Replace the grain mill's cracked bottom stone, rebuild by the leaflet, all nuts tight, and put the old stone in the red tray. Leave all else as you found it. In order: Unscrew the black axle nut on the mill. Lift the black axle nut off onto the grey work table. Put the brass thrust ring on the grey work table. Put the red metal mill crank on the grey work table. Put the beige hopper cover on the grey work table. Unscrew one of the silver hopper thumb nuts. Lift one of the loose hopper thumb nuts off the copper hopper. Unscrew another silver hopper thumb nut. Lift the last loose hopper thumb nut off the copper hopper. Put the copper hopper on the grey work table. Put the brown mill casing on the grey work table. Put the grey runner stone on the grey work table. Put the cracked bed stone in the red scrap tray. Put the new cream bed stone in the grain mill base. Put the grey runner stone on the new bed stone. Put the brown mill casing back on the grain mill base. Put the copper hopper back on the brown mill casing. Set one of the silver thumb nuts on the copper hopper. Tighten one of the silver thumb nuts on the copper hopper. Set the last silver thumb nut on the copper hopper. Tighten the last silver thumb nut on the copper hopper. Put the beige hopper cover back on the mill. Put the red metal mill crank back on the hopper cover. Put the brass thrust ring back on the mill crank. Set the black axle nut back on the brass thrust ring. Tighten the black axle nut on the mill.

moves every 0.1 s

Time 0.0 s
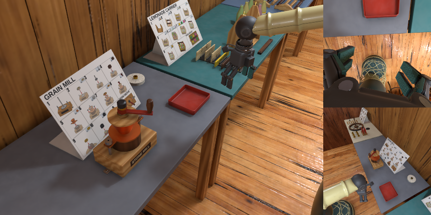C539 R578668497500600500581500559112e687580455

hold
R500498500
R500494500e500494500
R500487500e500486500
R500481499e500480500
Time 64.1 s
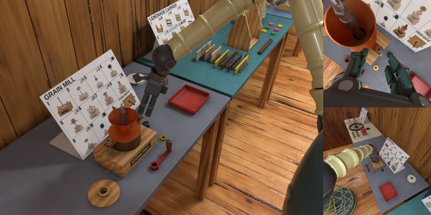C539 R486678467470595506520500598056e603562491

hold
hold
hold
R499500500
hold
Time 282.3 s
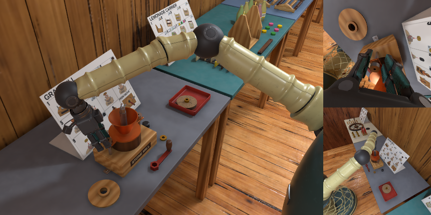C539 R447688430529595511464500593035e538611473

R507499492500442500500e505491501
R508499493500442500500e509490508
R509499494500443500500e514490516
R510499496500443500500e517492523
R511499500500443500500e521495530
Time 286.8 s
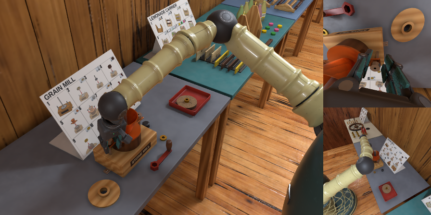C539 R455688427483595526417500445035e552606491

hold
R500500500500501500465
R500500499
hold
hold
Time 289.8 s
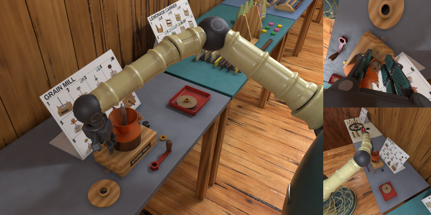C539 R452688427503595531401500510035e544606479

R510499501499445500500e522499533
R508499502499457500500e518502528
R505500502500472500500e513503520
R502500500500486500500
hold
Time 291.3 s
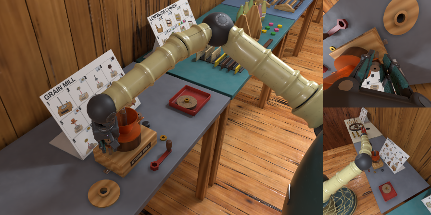C539 R453688426497595530401500488025e548606485

R489501501500558500500e479505470
R490501504501557500500e482508476
R491501506501557500500e485509482
R492501508501557500500e490509489
R494501509501558500500e494509496
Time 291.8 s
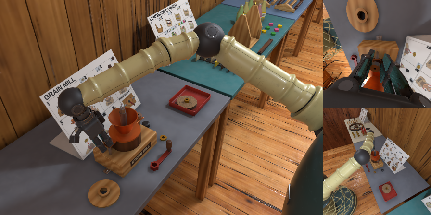C539 R448688429526595517444501583025e539610473

R496501511501557500500e499507504
R498501511501555500500e504503510
R500501509501543500500e506500512
R501501506501528499500
R501501503501514499500
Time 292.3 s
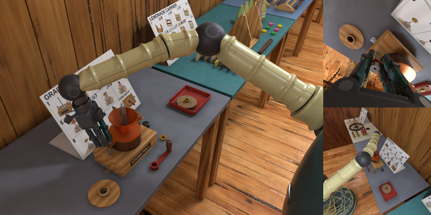C539 R447688433530595493519501598025e540611477

hold
hold
R500501496501476500514
R501501491501452500510e492501485
R503501490501443500500e494500489
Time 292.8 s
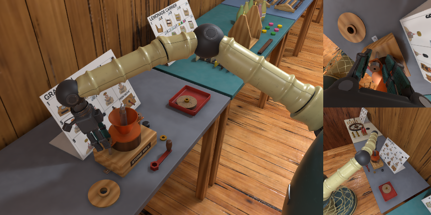C539 R447688430530595508475500597036e539612474

R505500491500442500500e500495495
R506498491500442500500e504491500
R507499491500442500500e509490507
R509499493500442500500e513490515
R510499497500443500500e517492523
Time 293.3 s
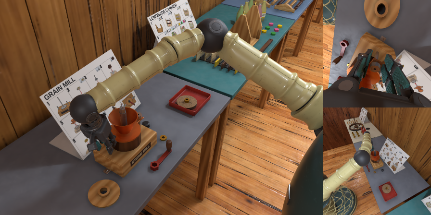C539 R451688427507595531402500521035e542608477

R511499500499443500500e521495530
R510500501499445500500e523499533
R508500502499457500500e519502528
R505499502500472500500e513502520
R502500501500486500500
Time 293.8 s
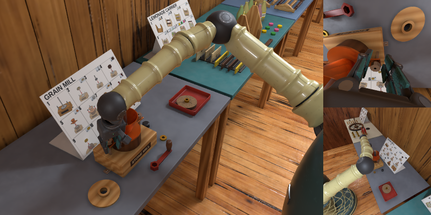C539 R455688427483595526416500446035e552607491

hold
hold
hold
R500499499500500500465
hold
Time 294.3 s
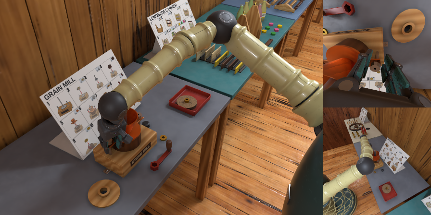C539 R455688427483595526417500445034e552607492

hold
hold
R498500499500513500500
R494500498500537500500e484498476
R490500497500553500500e478500468
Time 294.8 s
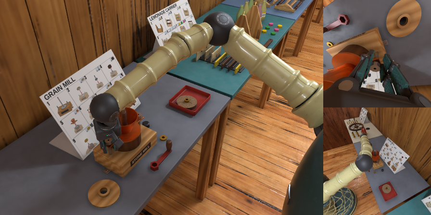C539 R453688427494595530402501478026e549606487

R489500499501557500500e478503468
R490500502501557501500e481505473
R490500504501557501500e484508479
R492500506501557500500e488508485
R493500508502557500500e492509492
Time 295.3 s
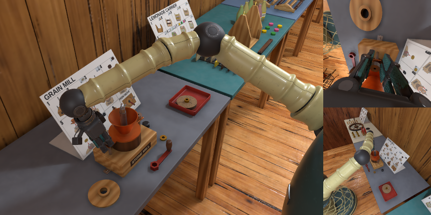C539 R448688428524595519436501577025e539610474

R495500509502557500500e496507499
R497500510502557500500e502504507
R499500510502549500500e505501511
R500500507502535500500
R500500504502520500500
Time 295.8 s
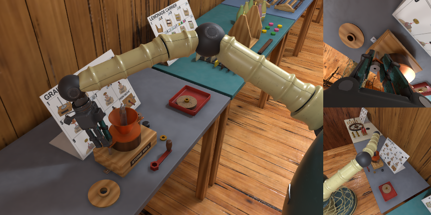C539 R447688433531595494517501599025e540612477

R500500502501508500500
hold
hold
R500500496501475500514
R500500491501451500510e491501483
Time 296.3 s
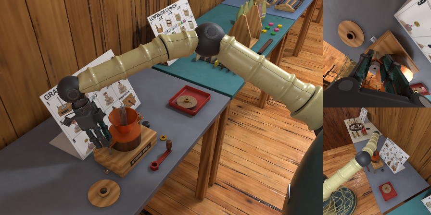C539 R447688432531595501496500600037e540611476

R502500489501442500500e494500488
R505500491500442500500e500495495
R507499491500442500500e505491501
R508499491500442501500e509490508
R509500493500442501500e514490516
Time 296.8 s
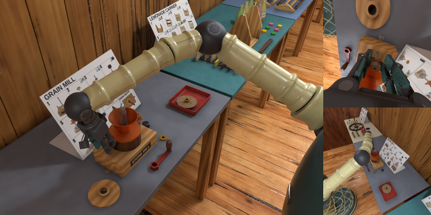C539 R450688427513595528409500542035e541609475

R510500498500442500500e517492523
R510499500499442500500e520495529
R510499501499446500500e522499533
R509500501500458500500e518502527
R505500502500472500500e513503519
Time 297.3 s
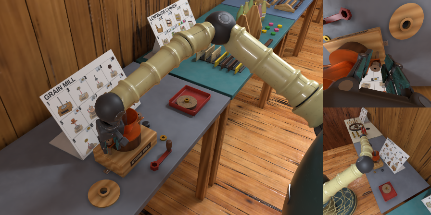C539 R455688427485595527413500452035e551607489

R502500501500486500500e507503511
hold
hold
R500500500500500499500
hold
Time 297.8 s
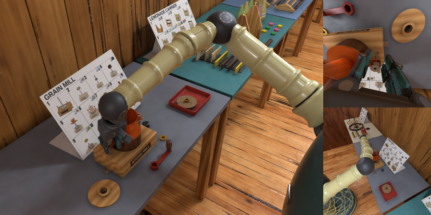C539 R455688427483595526417500445035e552607492

hold
R500500499500500500465
hold
hold
hold
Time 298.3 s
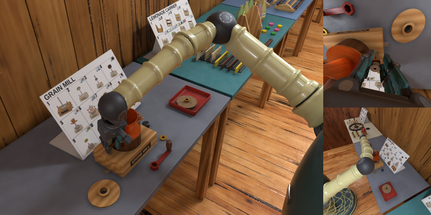C539 R455688427483595526417501445026e552607492

R499500499500504500500
R496500498500524500500
R492500497500546500500e481497471
R490500497501556500500e477503468
R490500500501557501500e479504470
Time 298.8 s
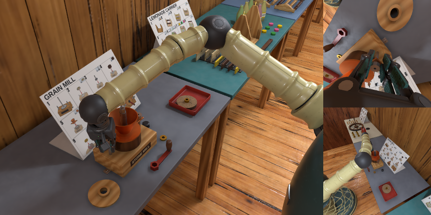C539 R452688427504595530401501510025e545607481

R490500502501557501500e483506475
R491500505501558501500e485509482
R492500507501557501500e490509490
R494500508501557501500e494507496
R496500510501557500500e499505503
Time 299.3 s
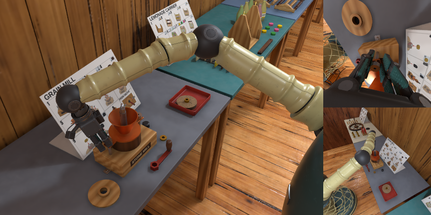C539 R447688430529595510463501593025e538612474

R498500510502554500500e504502509
R499500508502542500500e506500511
R500500506501528500500
R500500503501514500500
hold
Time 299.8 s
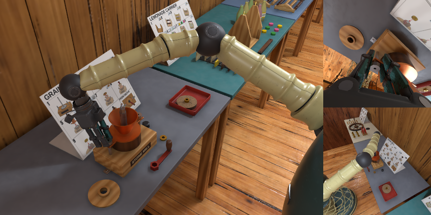C539 R447688433530595493520501598025e541612478

hold
R500500495501476500514
R500500492501452500510e491501484
R502500490501442500500e494499487
R505500490500441501500e500494494
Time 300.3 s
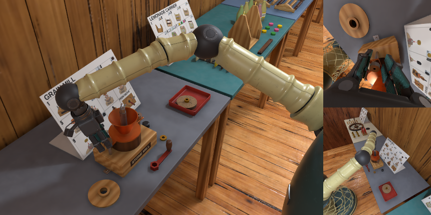C539 R447688430528595514454501589035e538612474

R507499491500442501500e505491501
R508499492500442500500e508490507
R508499493500442500500e512491515
R510499496500443500500e517493523
R511499499500443500500e521495529
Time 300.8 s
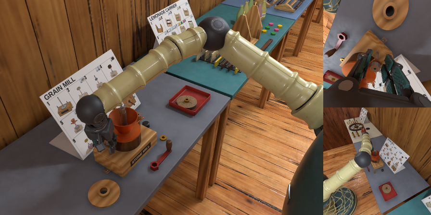C539 R452688426500595531400500500035e544607480

R510500502500445500500e523498533
R508500502499457500500e519502529
R505500502499472500500e514503521
R502500501500486500500
hold
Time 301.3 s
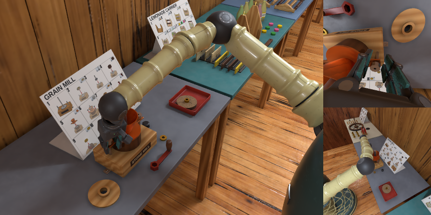C539 R455688427483595526417500445035e552607492

hold
hold
hold
hold
R500500499500500500465
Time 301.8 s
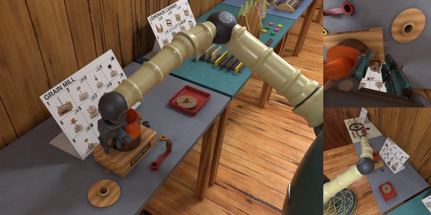C539 R455688427483595526416500445035e552607492

hold
hold
hold
R498500499500513500500
R494500497500536500500e484498476
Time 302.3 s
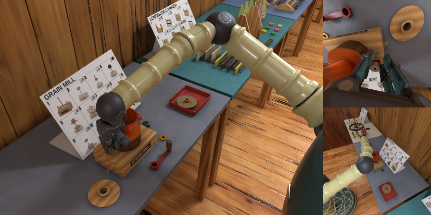C539 R454688427487595528409500458026e551607490

R491500497500552500500e477501468
R490500499500557500500e478503469
R490500502501558501500e481505473
R491500504501557501500e484508479
R492500506501557501500e488509486
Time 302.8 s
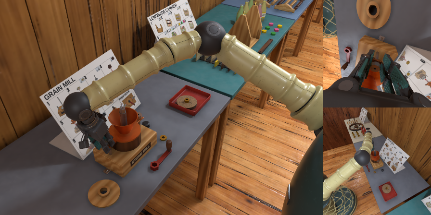C539 R449688428520595524420501560026e540609475

R493500508501557501500e492508493
R495501509501557500500e497506500
R498501510502557500500e502504507
R499500509502549500500e506501511
R500500507502536500500e507498510
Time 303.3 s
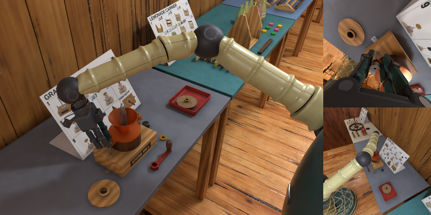C539 R447688432531595496508501600026e539613476

R501500504502521500500e505497507
R500500501501508500500e502498502
R500500500
hold
hold
R500500495501476500515
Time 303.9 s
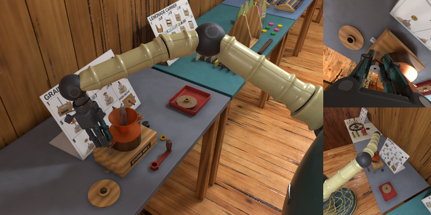C539 R447688433531595493520501598026e541612478

R500500491501452501509e491501485
R502500489500442500500e495500489
R505499491500442500500e500495495
R507499492500442500500e505491501
R508499492500442500500e509490508
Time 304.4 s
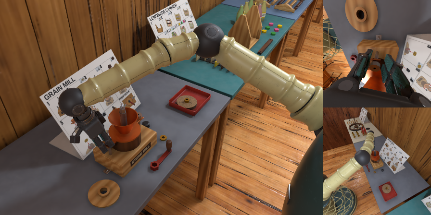C539 R449688428522595522428500569035e539610474

R509500493500443500500e513490515
R510500497500443500500e517492522
R511499500500443500500e521495529
R511499501499445500500e523498533
R508499501499457500500e519501529
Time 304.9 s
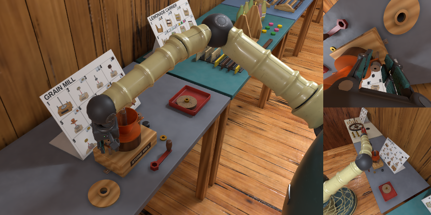C539 R454688427491595530405500469035e549607487

R505500502500472500500e513503520
R502501501500486500500
hold
hold
hold
R500500500500500500465
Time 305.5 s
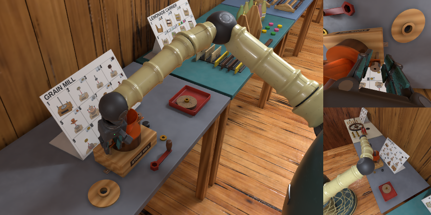C539 R455688427483595526417500445035e552608492

hold
hold
hold
hold
hold
hold
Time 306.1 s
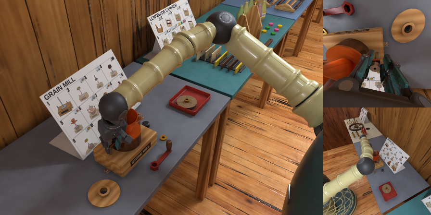C539 R455688427483595526417500445026e552608492

hold
R499500499500504500500
R496500498500525500500e488499484
R492500497500546500500e480499471
R490500498500556500500e478499466
